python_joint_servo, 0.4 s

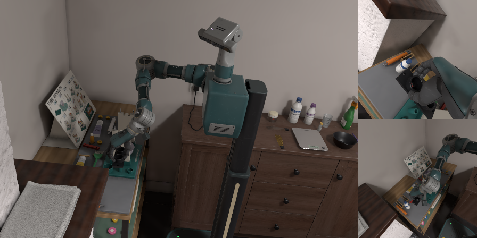R joints 86 19 -108 117 38 -72 89, 452 96 203, 3 -3 -100, 92 39 2, 34, tips 15 21 124, 24 71 125, 6 71 125, -10 42 56, -22 42 51. Torso joints 775. Base. Camera 231 1333 1194, -1 -85 -52, -99 -5 10
arm.servo_j([1.506, 0.329, -1.890, 2.038, 0.659, -1.258, 1.545])
arm.gripper.move(0.034)
arm.move_thumb(0.015, 0.021, 0.124)
arm.move_index(0.024, 0.071, 0.125)
arm.move_middle(0.006, 0.071, 0.125)
arm.move_ring(-0.010, 0.042, 0.056)
arm.move_little(-0.022, 0.042, 0.051)
torso.move(0.775)
base.move(0.000, 0.000, 0.000)

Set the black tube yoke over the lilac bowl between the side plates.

arm.servo_j([1.702, 0.557, -1.786, 2.157, 0.934, -1.248, 1.328])
arm.gripper.move(0.019)
arm.move_thumb(0.016, 0.039, 0.120)
arm.move_index(0.023, 0.062, 0.124)
arm.move_middle(0.006, 0.063, 0.123)
arm.move_little(-0.021, 0.041, 0.051)
